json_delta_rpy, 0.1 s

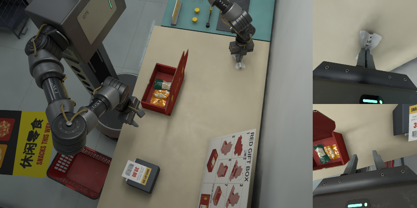R 415 -260 160, 25 4 -97, 15 -99 0, 45. L 687 309 15, 10 -14 -98, 82 57 0, 3. Base. Camera 776 -540 1288, -26 31 -91, 88 47 -9

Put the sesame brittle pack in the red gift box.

{"left": {"position": {"x": 0.1, "y": 0.0, "z": 8.0}, "grip": 0.00}}
